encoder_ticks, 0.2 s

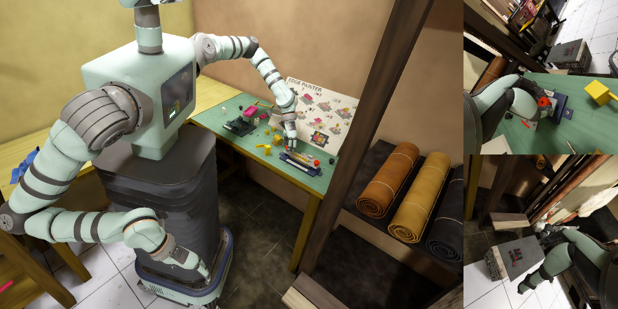R joints -36 31 2 141 39 -69 34, 241 -321 65, 0 0 -100, 100 0 0, 81, tips 13 -10 103, 18 89 104, 3 90 105. L joints 40 79 -68 103 108 -30 -34, 414 309 55, -1 2 -100, -54 84 2, 13, tips 15 -27 103, 20 -54 105, 5 -53 104. Torso joints 256. Base. Camera 439 -581 725, -23 73 -64, 95 30 0
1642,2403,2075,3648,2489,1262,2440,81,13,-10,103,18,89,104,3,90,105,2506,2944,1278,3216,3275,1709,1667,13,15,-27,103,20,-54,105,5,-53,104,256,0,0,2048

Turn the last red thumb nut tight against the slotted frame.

1643,2404,2075,3647,2490,1263,2439,81,13,-10,103,18,89,104,3,90,105,2503,2876,1357,3101,3530,1422,1332,0,16,-53,91,18,-38,100,5,-40,99,256,0,0,2048
